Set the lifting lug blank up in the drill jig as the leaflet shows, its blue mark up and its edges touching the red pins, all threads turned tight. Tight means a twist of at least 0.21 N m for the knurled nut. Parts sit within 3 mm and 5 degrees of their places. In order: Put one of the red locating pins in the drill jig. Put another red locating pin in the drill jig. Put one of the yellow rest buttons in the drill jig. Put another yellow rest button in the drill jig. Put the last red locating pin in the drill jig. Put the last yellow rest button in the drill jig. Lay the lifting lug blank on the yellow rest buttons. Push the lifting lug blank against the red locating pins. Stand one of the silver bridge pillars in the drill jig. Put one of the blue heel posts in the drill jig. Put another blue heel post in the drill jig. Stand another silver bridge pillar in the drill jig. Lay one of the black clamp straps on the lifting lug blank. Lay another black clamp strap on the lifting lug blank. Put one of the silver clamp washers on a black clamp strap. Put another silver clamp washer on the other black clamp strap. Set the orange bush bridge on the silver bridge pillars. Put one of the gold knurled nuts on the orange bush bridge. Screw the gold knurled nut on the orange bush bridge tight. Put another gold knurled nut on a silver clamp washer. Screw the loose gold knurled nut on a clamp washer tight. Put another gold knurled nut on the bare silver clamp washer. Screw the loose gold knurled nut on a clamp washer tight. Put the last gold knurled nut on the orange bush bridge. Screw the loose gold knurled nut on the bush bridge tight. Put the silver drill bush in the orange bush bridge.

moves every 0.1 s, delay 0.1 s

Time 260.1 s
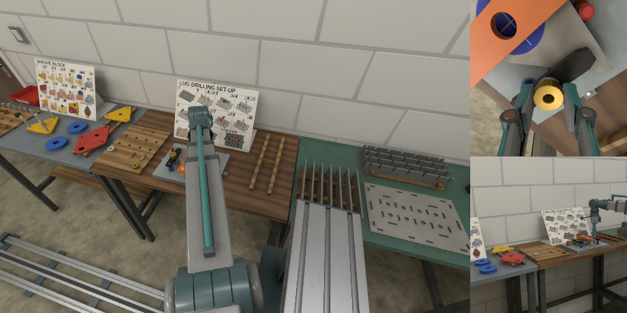C546 R466672410500600499582501558031e470617386

R500501500500542500500
R500501500500558500500
R500501500500562500500
R500501500500563500500
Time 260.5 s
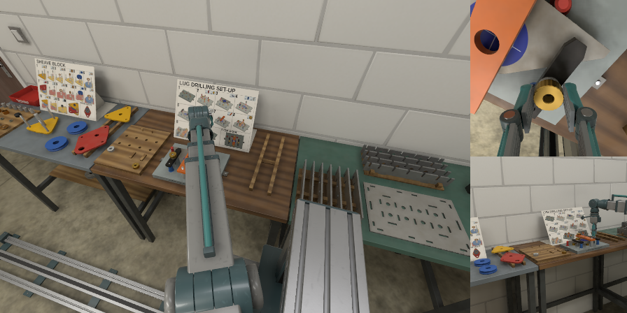C546 R466672410499600500597501523031e470617385

R500501500500563500500
R500501500499564500500
R500501500499564500500
R500501500499564500500
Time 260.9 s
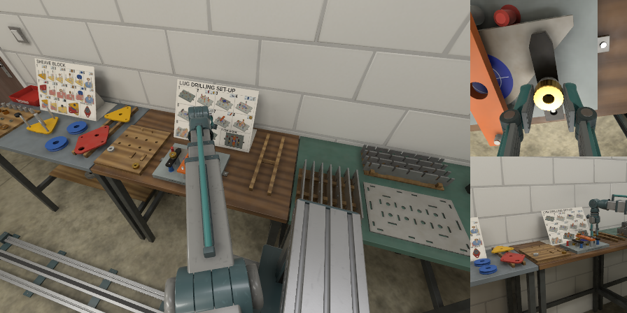C546 R466672410499600500587501451031e471618385

R500501500499563499500
R500501500499563499500
R500501500499563499500
R500501500500563500500
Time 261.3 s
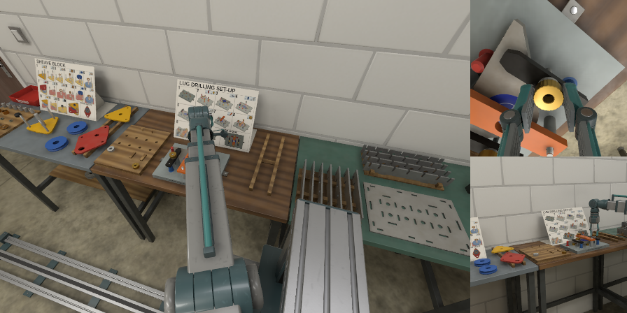C546 R466673410499600500520500402031e470618385

R500501500500563500500
R500501500500563500500
R500501500499563500500
R500501500499563500500
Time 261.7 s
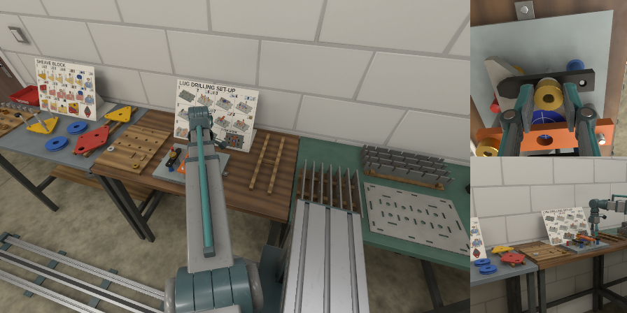C546 R466673410499600500456500410031e471618385

R500501500499560500500
R500501500500542500500
R500501500500522500500
hold
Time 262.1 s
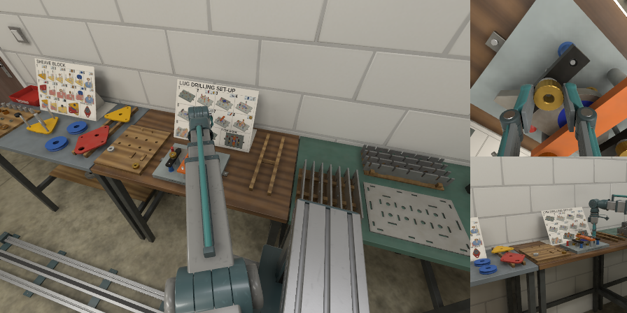C546 R466673410499600500408499462031e470618385

hold
hold
R500501500500477500510
R500501500500453500506
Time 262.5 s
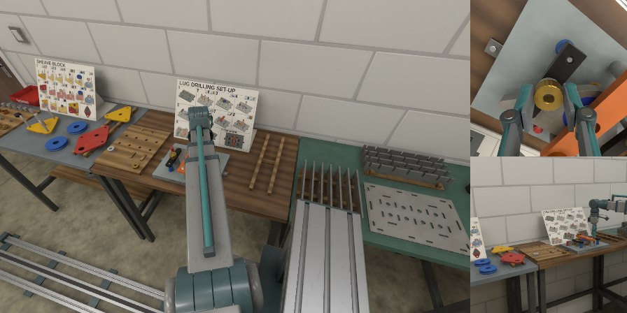C546 R466673410499600500406499465031e470618385

R500501500500436500500
R500501500500431500500
R500500500500430501500
R500500500500430501500
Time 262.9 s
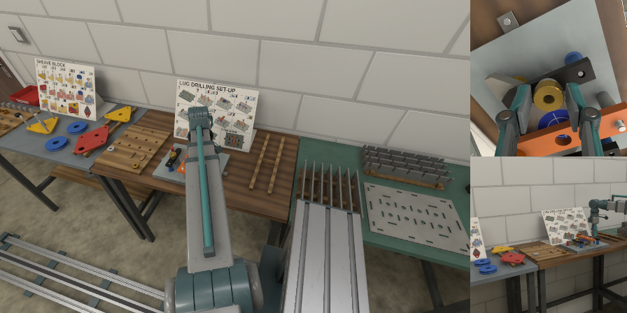C546 R466673410500600500445500416037e470618385

R500500500500430501500
R500500500501431500500
R500500500501431500500
R500500500501430500500
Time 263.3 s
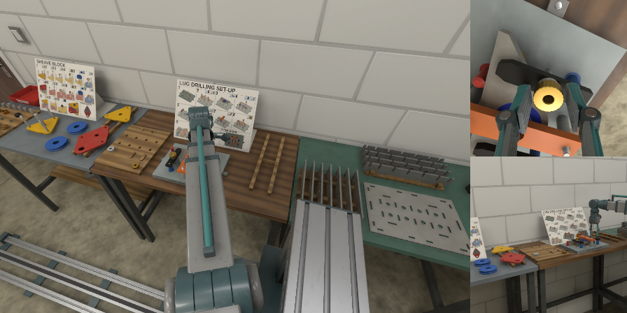C546 R466673410499600499525500403037e471618385

R500500500500430500500
R500500500500430500500
R500500500500431500500
R500500500500431501500
